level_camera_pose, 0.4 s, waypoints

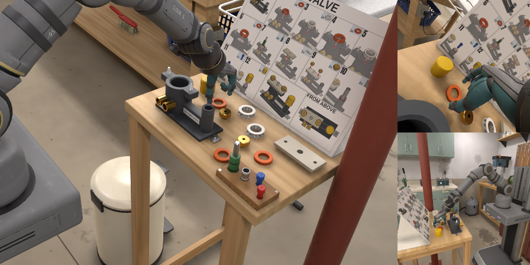R 99 617 939, 0 100 0, 77 0 64, 34, tips 13 7 105, 13 72 105, 5 37 63. Base. Camera 644, 5 62 79, 100 -7 0
R525654485500600500577500564034t500500500i500500500m500500500 B500500500

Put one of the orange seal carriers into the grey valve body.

R525659485500600500578500563034m500500499
